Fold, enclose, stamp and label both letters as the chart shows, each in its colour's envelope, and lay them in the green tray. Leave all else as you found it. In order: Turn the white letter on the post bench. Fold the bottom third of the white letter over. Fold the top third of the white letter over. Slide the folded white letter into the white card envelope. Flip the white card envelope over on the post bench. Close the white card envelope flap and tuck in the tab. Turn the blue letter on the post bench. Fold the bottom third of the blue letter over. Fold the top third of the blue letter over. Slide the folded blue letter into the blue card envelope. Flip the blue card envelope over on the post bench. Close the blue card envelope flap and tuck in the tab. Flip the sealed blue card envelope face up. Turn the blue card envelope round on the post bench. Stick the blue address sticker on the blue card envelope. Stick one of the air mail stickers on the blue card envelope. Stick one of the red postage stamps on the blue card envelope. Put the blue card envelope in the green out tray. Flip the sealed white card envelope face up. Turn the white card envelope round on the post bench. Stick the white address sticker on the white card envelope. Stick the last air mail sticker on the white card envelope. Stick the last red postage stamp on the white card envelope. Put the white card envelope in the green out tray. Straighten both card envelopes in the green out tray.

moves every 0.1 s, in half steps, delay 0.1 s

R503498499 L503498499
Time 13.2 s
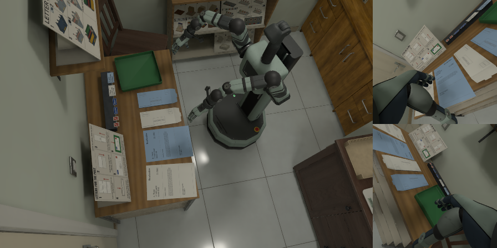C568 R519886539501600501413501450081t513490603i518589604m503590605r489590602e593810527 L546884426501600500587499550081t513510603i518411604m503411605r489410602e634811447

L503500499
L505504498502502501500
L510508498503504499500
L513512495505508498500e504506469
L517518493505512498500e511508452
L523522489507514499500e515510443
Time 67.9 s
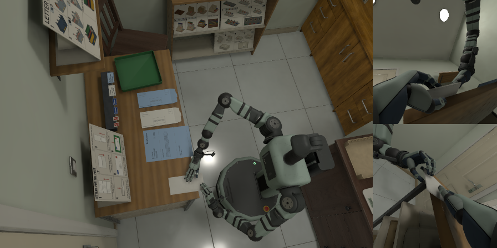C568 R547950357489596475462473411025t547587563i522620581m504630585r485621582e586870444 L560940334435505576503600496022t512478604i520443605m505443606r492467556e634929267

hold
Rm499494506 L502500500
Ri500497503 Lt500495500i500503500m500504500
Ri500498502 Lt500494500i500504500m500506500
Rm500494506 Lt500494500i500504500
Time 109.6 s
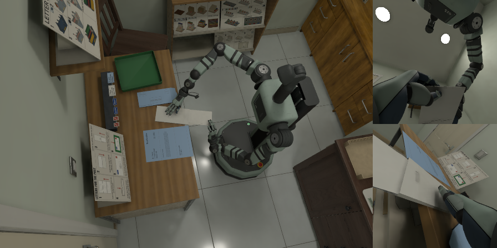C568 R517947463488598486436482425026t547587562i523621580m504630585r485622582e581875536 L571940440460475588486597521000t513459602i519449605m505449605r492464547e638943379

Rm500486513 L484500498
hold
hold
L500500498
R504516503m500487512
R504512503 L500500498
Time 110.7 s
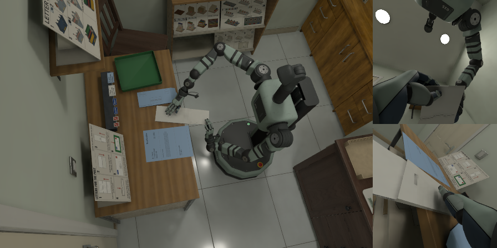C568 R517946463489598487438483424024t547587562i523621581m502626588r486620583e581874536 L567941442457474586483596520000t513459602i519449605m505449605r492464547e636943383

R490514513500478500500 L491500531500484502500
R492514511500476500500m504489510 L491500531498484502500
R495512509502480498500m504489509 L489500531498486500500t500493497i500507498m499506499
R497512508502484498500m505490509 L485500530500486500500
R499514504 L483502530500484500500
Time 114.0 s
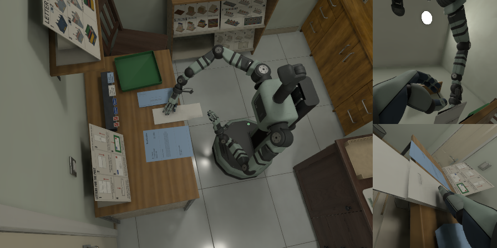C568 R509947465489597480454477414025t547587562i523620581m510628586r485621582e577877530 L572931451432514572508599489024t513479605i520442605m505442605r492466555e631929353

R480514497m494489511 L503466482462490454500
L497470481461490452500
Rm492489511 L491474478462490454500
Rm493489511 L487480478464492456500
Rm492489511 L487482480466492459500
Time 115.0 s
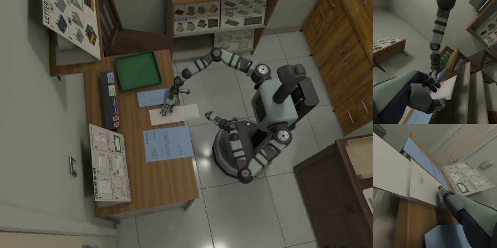C568 R506948463489597480455477414025t547587562i523621581m507629585r485621582e576877527 L570922440464589529570546446024t513479605i520442605m505442605r492466555e609878342

Rm492488511 L495496491486496484500
Rm492488511 L499498496493498493500
Rm492487511
Rm492487511
Rm493487512
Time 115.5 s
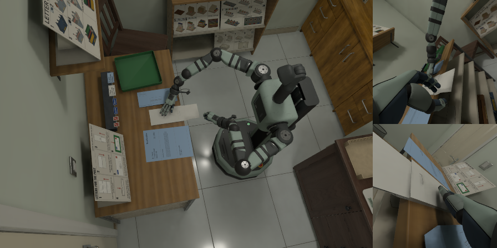C568 R506948463489597480455478413025t547587562i522621581m504629585r485621582e576877527 L569922438472594520576534445024t513479605i520442605m505442605r492466555e606870346

Rm493488511
hold
Rm494487512 L500502502
hold
Rm495488512
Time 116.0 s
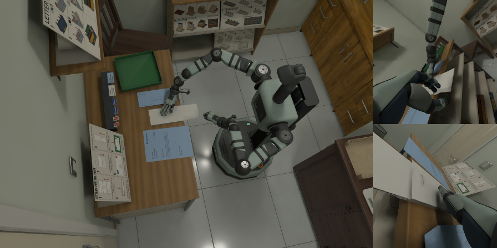C568 R506948463489597480455478413025t547587562i522621581m502629585r485622582e576877527 L569922438472594520576534445024t513479605i520442605m505442605r492466555e606871347

hold
hold
Rm496487512 Lt501500500i500499500
Lt517493499i501491501m500494502r500501503
Lt536476491i502465496m500477504r499499519
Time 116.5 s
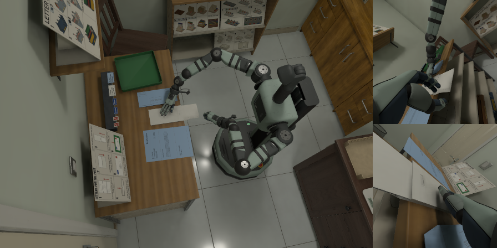C568 R506948463489597480455478414025t547587562i523621581m502629586r485621582e576877527 L569922439472594520576534445025t513479605i520442606m505442605r492466555e606871347

Lt542460478i502449485m500451496r496471543
Rm497487511 Lt527449465i501454481m499441482r494427535
Lt500451463i500470481m499457481r494417511
Rm497488511 Lt490469476i500485487r497439488
Rm498488511 Lt489485489i500492492m499491492
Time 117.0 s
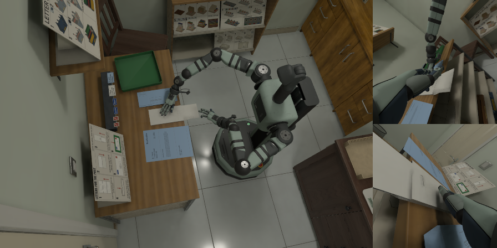C568 R506948463489597480455477414025t547587562i523621581m502629586r485621582e576877527 L569922439472594520576534445027t556421568i522385587m504379593r486395596e606871347

Lt494496498m499495495r500492493
L504504503t497499500m499496496r500495494
L509518507494504501500m500497497e493518507
Rm498488511r499500500 L514536514488510502500t499500500e487524516
L519558521481516503500t500499499e480534523
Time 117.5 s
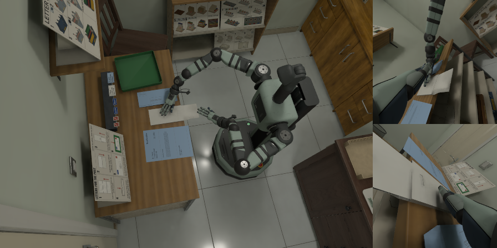C568 R506947463489597481455478414025t547587562i523621581m503629586r486621582e576877527 L570925440472594518574533442025t546413563i522380582m503372586r485379582e604873348

L523572524477518503500
L519574521479516503500
L512570514486512502500
L497558504492508501500e504546501
Ri499500501m498488512 L481544495t501500500
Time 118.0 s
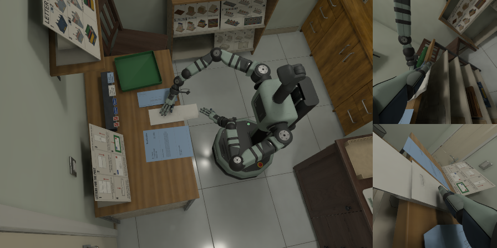C568 R505948464489597480455478414025t547587562i523621581m503629585r485622582e576877527 L574943444471596506565524428024t547412562i522380582m504371586r485379582e601884354

L467522491r500500501
L459506490
Ri499500500 L455500489
Ri500499500m498488511 L453500487t499500500
Ri500499501 L453498487e502502500
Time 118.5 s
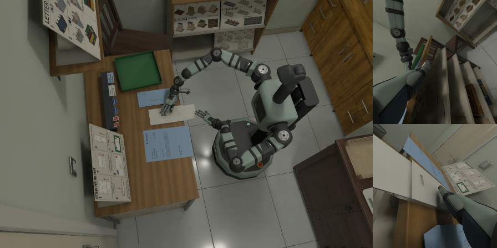C568 R505948464489597481455478414026t547587562i522621581m504629585r485622582e576877527 L564948442471596505564524427025t548413562i522380582m504371586r485378582e602885353

Ri500500499 L455498489
Ri500499501m498487511 L455500489
L455500489
Ri500500501 L459500490
Rm498487512 L463498491r500500499
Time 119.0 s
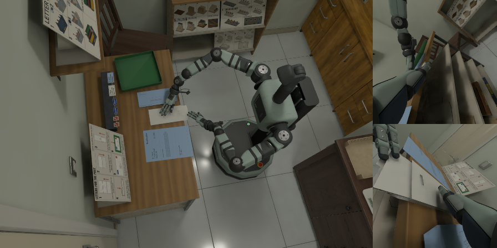C568 R505948463489597481455478414025t547587562i522620581m504629585r485622582e576877527 L551948440471596506564524427025t546413562i522380582m504371585r485378582e601884354

Rm498488512 L469500493
Ri500500499 L475500494m499500501r499500500
Rm498487512 L479500495r500501501
R501512504i501500500r501500500 L481500493500498500500
Lm499502502r498501502
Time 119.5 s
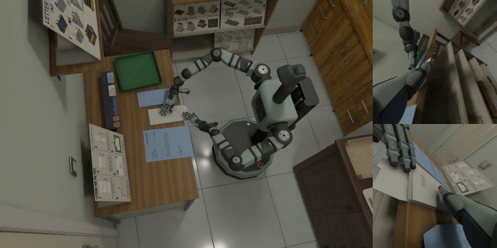C568 R505948464489597481454478414025t547587562i522621582m502629585r485622582e576877527 L544947438471595506564524427025t547413562i522380582m504370585r486377580e601884355

Rm500487512 Lm498503503r498501502
Ri501500499 L498504498
Ri500501498 Lm497501501r499500500
Ri500500499 Lr500501501
Rm501488512 L502502498
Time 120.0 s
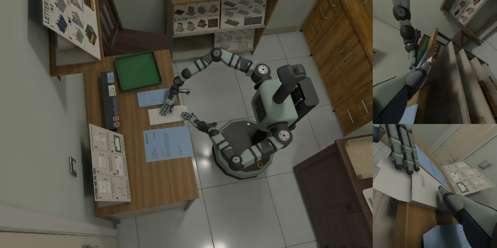C568 R505947464489597481454478414025t547587562i523620582m503629586r485622582e576877527 L543947438470595506563525427025t547413562i522379581m505371585r484377581e601884355

L512498502r500501501e503506496
L524494503m497502501
L535494507r500501501
Ri499501498m500487512 L545494511m501500500r501502501
Ri499501498 L557500514r501501500
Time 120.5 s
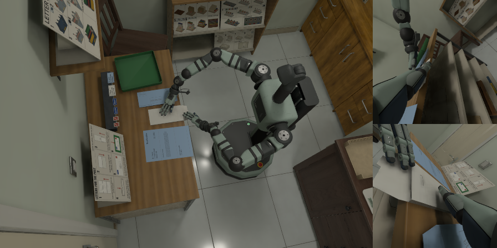C568 R505947464489597480454478414025t547587562i523620582m504629586r485622582e576877527 L549946439471595506564524427024t546413562i522379581m502373586r484378582e601884354

Ri499501497 L555508512m502499500r501500500
Ri499501497m500487511 L537516507m501500500
Ri499501497 L518522503
Ri499501496m500489510 L504528501
Ri500502495m501488510 L496528497e504524503
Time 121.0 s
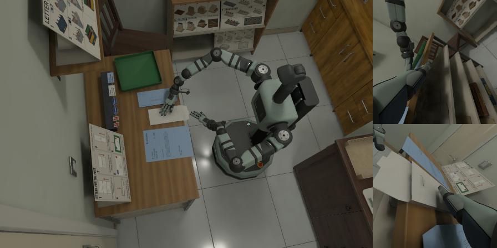C568 R505947464489597480454478414025t547587562i522620582m503628586r485622582e576877527 L558950441471595506564524427025t547413562i522379581m504372586r485379582e602887354

Ri500503494 L490516499
Ri501500500m500488511 L484506496
L477500495
Ri500496505m500489511 L473496494
Ri500498503 L477492495
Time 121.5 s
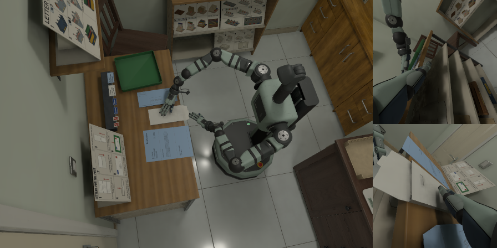C568 R505948464489598481454478414026t547587562i523621580m504629585r486622581e576877527 L554953440471596506564524427025t547413562i522379581m504372586r485379582e602888354

Rm500487512 L482486495
Ri500498503r499500501 L486474496r499499499
Ri500499501m500487512 L488466496
Ri500499501m500487513 L490466497
Ri500500501m500487513r500500499 L488468498503500496500e498486500
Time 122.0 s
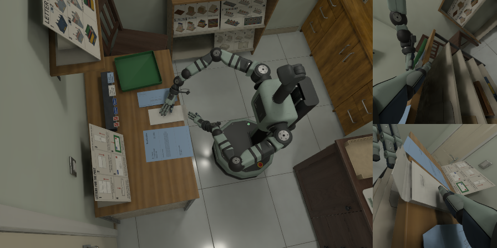C568 R505948464489597481454478414025t547587562i522620582m504629585r485622582e576877527 L550948440471596506564524427025t547413562i522379581m504372586r486379583e601884354

Ri500499502r500501499 L488472498506498487500e498490502
Ri500500501m500487512r500500499 L484480496509498479500
Ri500499501r500499500 L482482495510500475500
L477486493503502476500r499499499
Ri500498502m500488511 L471488490496504483500
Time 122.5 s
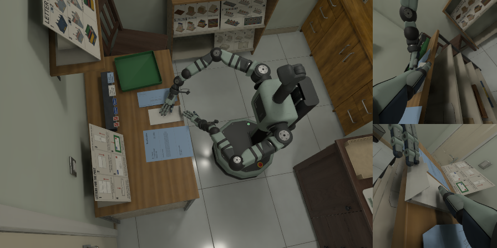C568 R505947464489597481454478414025t547587562i522620582m504629586r485622582e576877527 L546942439484598511567519428025t547413562i522379581m504372586r486378582e600880355

Ri500499500 L469494489492504489500
Ri500501499r500500501 L469500489r498499498
Rr500501500 L473504492498502498500
L475506492r499501501
L481508495r501501502
